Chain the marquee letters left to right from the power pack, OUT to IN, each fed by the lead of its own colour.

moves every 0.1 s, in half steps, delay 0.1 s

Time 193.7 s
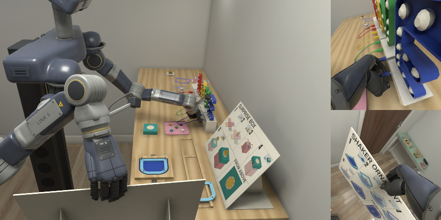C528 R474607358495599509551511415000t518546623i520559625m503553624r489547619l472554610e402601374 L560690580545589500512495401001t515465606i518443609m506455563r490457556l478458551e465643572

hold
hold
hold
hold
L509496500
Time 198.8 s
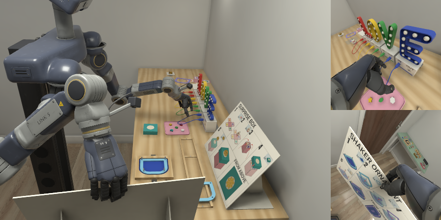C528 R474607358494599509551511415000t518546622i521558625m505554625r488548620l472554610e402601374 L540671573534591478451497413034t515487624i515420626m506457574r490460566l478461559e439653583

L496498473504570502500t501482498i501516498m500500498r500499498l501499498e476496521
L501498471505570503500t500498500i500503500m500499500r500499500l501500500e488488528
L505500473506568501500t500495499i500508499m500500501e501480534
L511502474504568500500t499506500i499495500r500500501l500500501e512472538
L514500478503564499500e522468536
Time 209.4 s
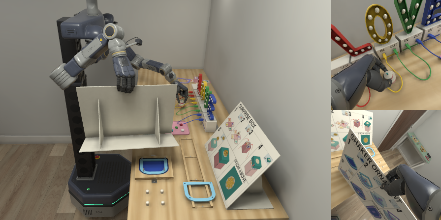C528 R464607501495599509551511415000t517546622i520559625m504553624r488548619l472554610e391601517 L536688639502594466400500494012t515473624i515436625m507455562r490457556l478458551e453646712

L497506501
L496504503
hold
hold
Lt501493498i501506498
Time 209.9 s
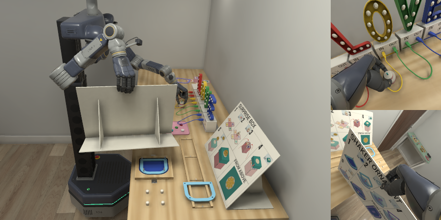C528 R464607501495599509551511415000t517546622i520559625m504553624r488548619l472554610e391601517 L536689639503594466400500494012t515473624i515436625m507455562r490457556l478458551e452646712

Rm501491495r500498499 Lt500501500i500501500
Lt500502500i500498500
Lt500503500i500497500
Lt500503500i500496500
Lt500506500i500491500m500501503r500501502l500501501
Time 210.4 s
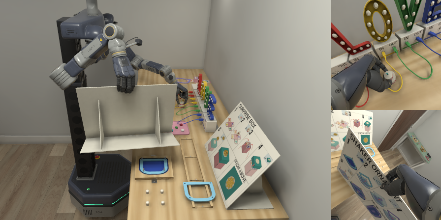C528 R464607501495599509551511415000t517546622i520559625m505554625r488549619l472554610e392601517 L536689639502594466400500494016t514476624i515434625m507455562r490457556l478458551e452646712

Li499490501m500501506r501503503l501503503
Li500492501m500500507r500501506l501502505
Li500498500m500500506r500501504
L499496502m500500505l500500502
Li500501500m500500504r500500502l500500502
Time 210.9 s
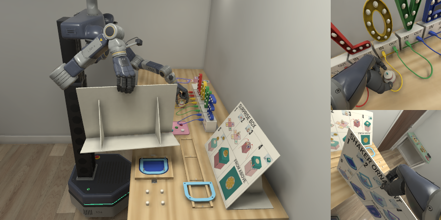C528 R464607501494599509551511415000t517546622i520559625m505554625r488549619l472554610e392601517 L536690639502594466400500494026t514481624i515424625m507456571r490460562l479461556e452646712

Lr500500502
Lr500500502
Lr500500502l500500502
Lr500500502
hold
Ll501500501
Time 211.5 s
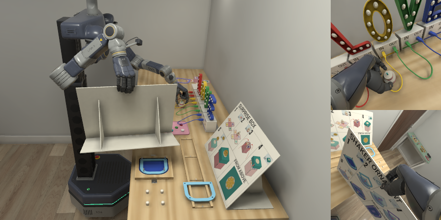C528 R464607501494599509551511415000t517546622i520559625m505554625r488549619l472554610e391601517 L536689639502594466400500494026t514482624i515425625m507456574r490460566l478461559e453646712

L497490501t501503500i500498500
L497476501
L498452504i500498500
L496424507501498498500e521478513
L491414527504494497500
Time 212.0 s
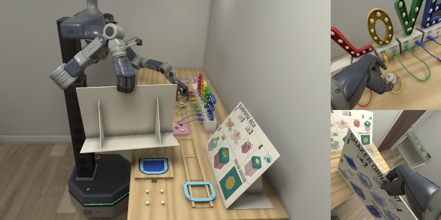C528 R464607501494599509551511415000t517546622i520559625m505554625r488549619l472554610e391601517 L536679639503594466400501493030t515484624i515423625m507456574r490460566l479461560e455644714

L482420558507490495500
L475440586510488494500
L469466605510486494500e456512547
L467484613512486495500e443516547
L466490615512486495500e437518540
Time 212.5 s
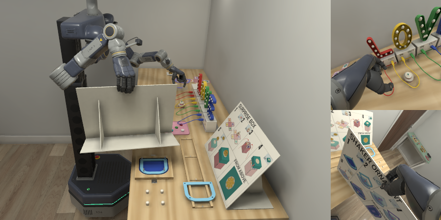C528 R464607501495599509551511415000t517546622i520559625m505554625r488549619l472554610e391601517 L530665663512596476402508482030t515484624i515422625m507456574r490460566l479461560e446646725

L467490613512486495500e434520534
L467490613512484495500e434518529
L467490613512484495500e434514525
L466490615513486496500e434510520
L468490616513486496500e436508517
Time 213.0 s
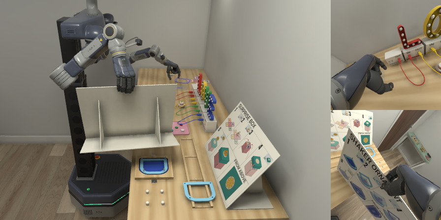C528 R464607501494599509551511415000t517546622i520559625m505554625r488549619l472554610e392601517 L521663694520597489406516469030t515484624i515422625m507456574r490460566l479461560e426650732

L469490614513486497500e439506514
L468490612513486497500e443504511
L468488612513484496500e444502510
L467488613513484496500e446500509
L467490613513484497500e452498507
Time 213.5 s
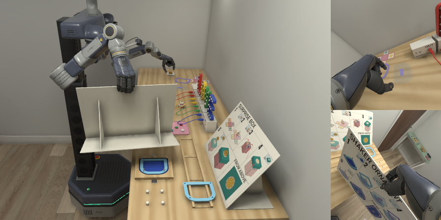C528 R464607501494599509551511415000t517546622i520559625m505554625r488549619l472554610e392602517 L513660725524597503412524459030t515484624i515422625m507456574r490460566l479461560e410651735

L469490610513486497500e458494508
L471490602511488496500e462492508
L475492581508490497500
L483494556504492500500
L491496531
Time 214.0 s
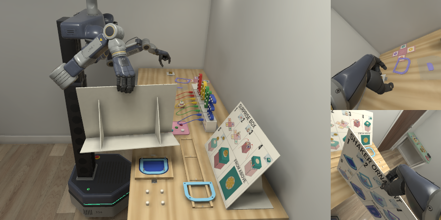C528 R464607501495599509551511415000t517546622i520559625m505554625r488549619l472554610e392601517 L507657750525596514417529452030t515484624i515422625m507456574r490460566l479461560e401650737

hold
L496500503503500499500
hold
hold
B498503500
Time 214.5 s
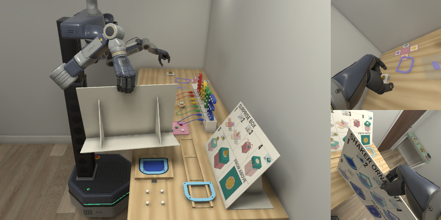C528 R464607501494599509551511415000t517546622i520559625m505554625r488549619l472554610e392601517 L506657751525596515417530452030t515484624i515422625m507456574r490460566l479461560e400650737

B492511500
B483521500
L493500510498500499500 B474530501
B467538501
B463544501
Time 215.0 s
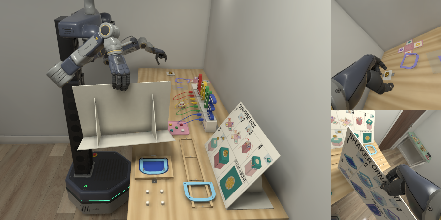C528 R453607513494599509551511415000t517546622i520558625m505554625r488549619l472554610e380601529 L495657763525596515418529452030t515484624i515422625m507456574r490460566l479461560e389650749

B461546501
B461546501
B464543501
B469537501
B476529500
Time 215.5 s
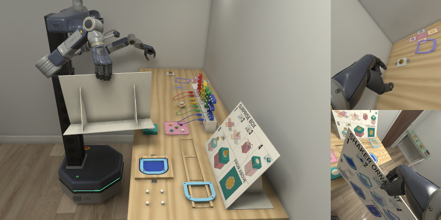C528 R432607537495599509551510415000t517546622i520558625m505554625r488549619l472554610e360601552 L473658787525596515418529451030t515484624i515422625m507456574r490460566l479461560e367650772

B484519500
B492509500
hold
hold
hold
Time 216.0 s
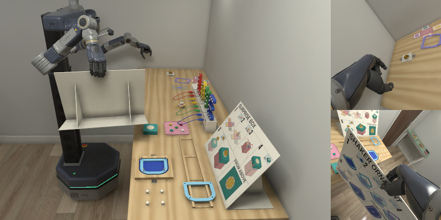C528 R427607541494599509551511415000t517546622i520558625m505554625r488549619l472554610e355602557 L469657791525596515418529452030t515484624i515422625m507456574r490460566l479461560e363650777

hold
hold
hold
hold
hold
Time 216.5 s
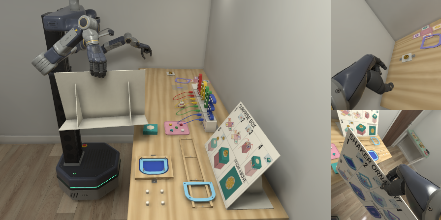C528 R427607542495599509551511415000t517546622i520558625m505554625r488549619l472554610e355601557 L468657792525596515418529451030t515484624i515422625m507456574r490460566l479461560e363650777

R505498512500498500500
R511496528500494500500
R526496551500486500500
R537496573500480500500
R546498586500478500500e544488489
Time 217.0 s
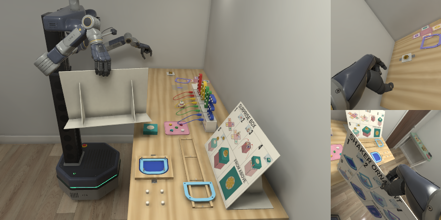C528 R433607551493599508559511420000t517546622i520558625m505554625r488549619l472554610e361601555 L468657791525596515418529451030t515484624i515422625m507456574r490460566l479461560e363650777

R551498593500476500500e538466488
R553496594501476498500e537448489
R551496595501476498500e542440492
R551498595500476500500e546436494
R551498595500476500500e561442499
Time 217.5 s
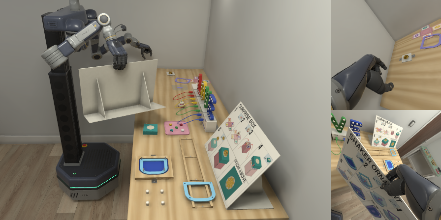C528 R448607577492599506576510436000t517546622i520558625m505554625r488549619l472554610e372588553 L469658791525596515418529451030t515484624i515422625m507456574r490460566l479461560e363650777

R553496594503476499500e563440505
R553498594503476499500e569446510 L497500501
R551496593501476498500
R551496593501476498500
R549496594501474498500
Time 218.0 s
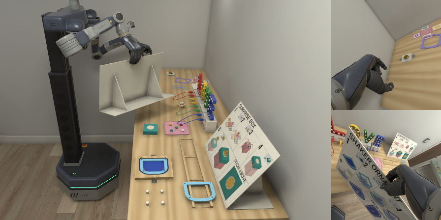C528 R463607603490599505589511455000t517546622i520558625m505554625r488549619l472554610e394576556 L469657792525596515418529451030t515484624i515422625m507456574r490460566l479461560e363650777

R545496597501474498500e602510534
R539498600501474498500e603520541
R534498602500472500500e593512547
R526498603500470500500e581500552
R519496604501470498500e570492553
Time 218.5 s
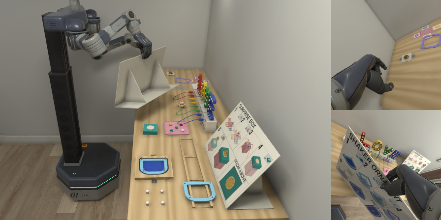C528 R474608630489599502597511480000t517546622i520558625m505554625r488549619l472554610e419578568 L469658792525596515418529451030t515484624i515422625m507456574r490460566l479461560e363650777

R515496604501470498500e562490554
R515496604501470498500e561494560
R515496604501470498500e559496566
R515500604500470500500e553496567
R514512601500470500500e547500566
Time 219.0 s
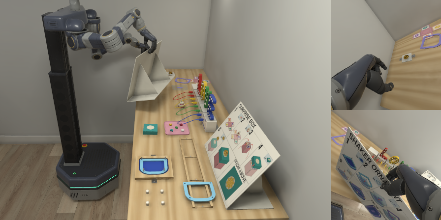C528 R479608659489599499599511508000t517546622i520558625m505554625r488549619l472554610e436576585 L469658792525596515418529451030t515484624i515422625m507456574r490460566l479461560e362650777

R510528595500474500500e542510564
R508550569502480501500e529526544
R504566540502488501500
R500558513
R498538499
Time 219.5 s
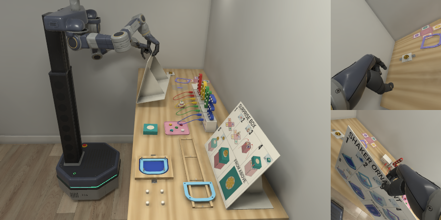C528 R482621676488599497596512524000t517546622i520558625m505554625r488549619l472554610e443582595 L469658792525596515418529451030t515484624i515422625m507456574r490460566l479461560e362650777

R498520495502500501500
R499512497
R503516499499500502500
R509520500498500504500
R518522500498500508500
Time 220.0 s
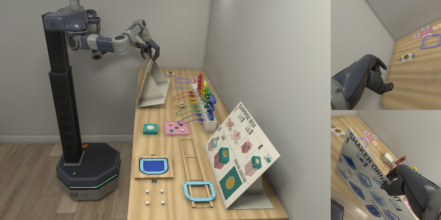C528 R483627676486599496596514524000t517546622i520558625m505554625r488549619l472554610e444586595 L468657792525596515418529451030t515484624i515422625m507456574r490460566l479461560e362650777

R524520501498500513500
R529514501497500514500
R530512502496500516500e513500531
R530512502496500516500e512496533 Le502500501
R530512502495500515500
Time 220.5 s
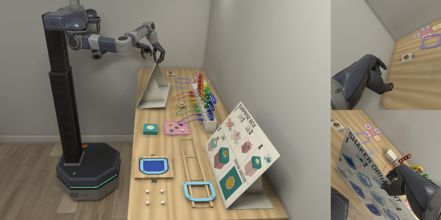C528 R491632676473596494593528523000t517546622i520558625m505554625r488550619l472554610e446587602 L469657792525596515418529451030t515484624i515422625m507456574r490460566l479461560e362650776

R530510502495500513500
R530510504497500514500
R529510501497500514500
R525508499496500512500
R516506499496500507500
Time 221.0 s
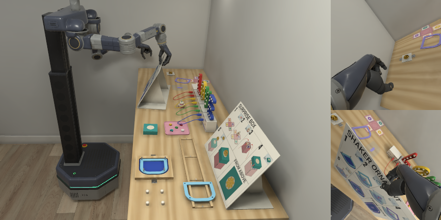C528 R499635677460591490588542522000t517546622i520558625m505554625r487550620l472554610e449588613 L469658792525596515418529451030t515484624i515422625m507456574r490460566l479461560e362650776

R507502499497500505500
R501500498
hold
Rr501495497
hold
R499500497t497522488i500481491m500492496r501496498
Rt498508497i500493498m500497499r500499500
Rt500499500i499501500m500501500r500501500l500501500
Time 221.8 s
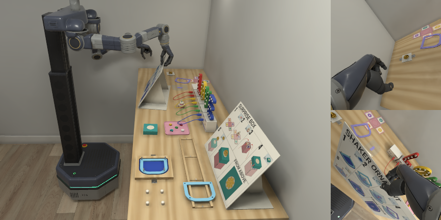C528 R500636677458590489587544522000t518544623i522558625m504554625r488550620l472554610e450588615 L468658792525596515418529451030t515484624i515422625m507456574r490460566l479461560e362650776

Rt499499500i498502500m500503500r500503500l500503500
Rt499498500i499503500m500504500r500504500l500504500
Rt499497500i500504500m500504500r500505500l500505500
Rt498484500i500512500m500512500r500510501l500513500
Rt498476501i501516500m500515500r500515501l500519500
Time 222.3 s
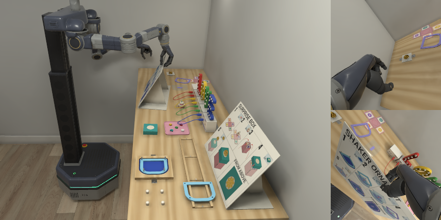C528 R500636677457590489587544522011t517537623i520565625m504562625r487557620l472562610e450588615 L469658792525596515418529451030t515484624i515422625m507456574r490460566l479461560e362650776

Rt498481501i501510500m500513500r500512501l500515500
Rm500507500r500512501l501509499
Rr500508501
hold
hold
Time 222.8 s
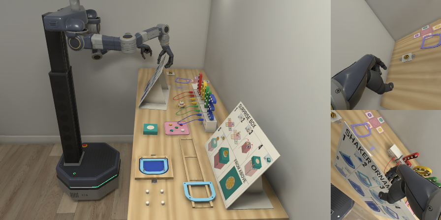C528 R500636677457590489587544522042t515518624i521575625m504575625r487575622l473578609e450588615 L468658792525596515418529451030t515484624i515422625m507456574r490460566l479461560e362650776

hold
R504488497501500498500t500497500i500503500m500504500r500504500l500503500
R512472499t500490500i500510500m500511500r500511500l500510500
R527448500502500496500
R536428500502500492500e502458532
R529416488504502488500e497452510
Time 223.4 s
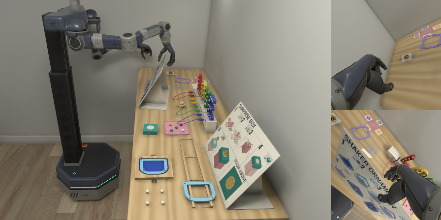C528 R505628677459591490588542522060t515510624i521584626m504585625r487585622l473588609e450582620 L469658792525596515418529451030t515484624i515422625m507456574r490460566l479461560e362650776

R513414471503502486500e490458479
R478440451504504484500e482476428
R444470434504506484500
R426486425505508482500
R420490424505508482500
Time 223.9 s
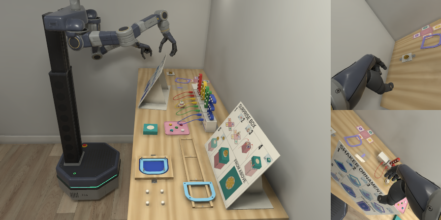C528 R501612666473596494594528520062t515509624i521585625m504586625r487586622l473588609e444577599 L469657792525596515418529451030t515484624i515422625m507456574r490460566l479461560e362650776

R418490423504506484500
R416490422504506484500e432508399
R415492424504508484500e424508406
R415492424502508483500e419510416
R418490423502508483500e410514421
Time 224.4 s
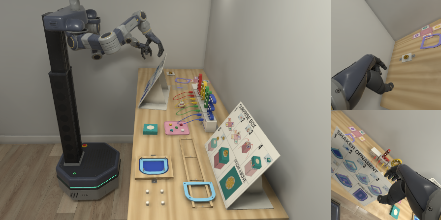C528 R480610645490600499599510513062t515509624i521585625m504586625r487586622l473588609e424579571 L468657792525596515418529451030t515484624i515422625m507456574r490460566l479461560e362650777

R418490423502506483500
R420492428501506485500
R426492434503506486500
R443494449501506489500
R463496466501504494500
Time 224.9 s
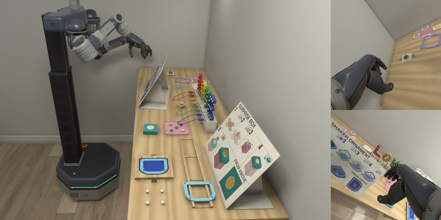C528 R460607626507600501600493507062t515508624i521585625m504586625r487586622l473588609e399587556 L468657792525596515418529451030t515484624i515422625m507456574r490460566l479461560e363650777

R481498484
R494498495500500500500
hold
R497500501
hold
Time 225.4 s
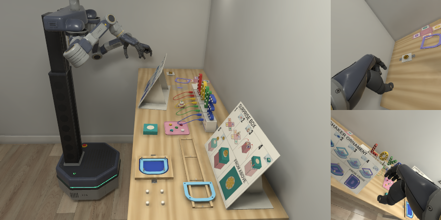C528 R457607623509600501599491506062t515508624i521585625m504586625r487586622l473588609e395589555 L469658792525596515418529451030t515484624i515422625m507456574r490460566l479461560e363650777

hold
hold
hold
hold
hold
